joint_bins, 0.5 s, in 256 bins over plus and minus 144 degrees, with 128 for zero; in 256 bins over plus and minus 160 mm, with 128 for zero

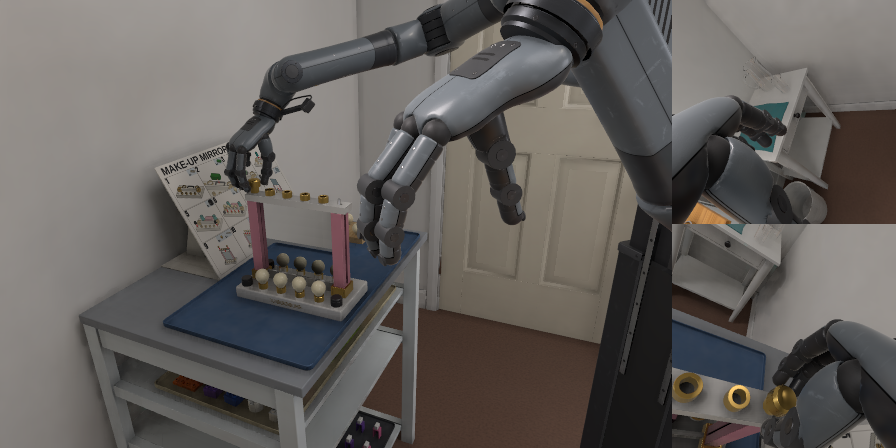R joints 1 72 -12 92 87 -46 -28, 527 -491 1034, 0 -2 -100, 90 44 -1, 32, tips 16 23 124, 26 71 125, 6 70 124, -13 40 67. L joints 5 1 -12 140 -7 -108 10, 453 203 1198, 0 0 -100, -100 0 0, 96, tips 17 13 122, 29 -106 123, 6 -107 125, -18 -107 121. Torso joints 868. Camera 627 522 1346, -24 -89 -38, -96 28 -4

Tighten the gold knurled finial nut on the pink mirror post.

154 117 120 97 137 90 71 58 128 131 128 128 124 128 128 125 128 128 128 128 128 128 128 128 128 128 128 255 128 128 128 128 128 128 128 128 128 128 128 128 128
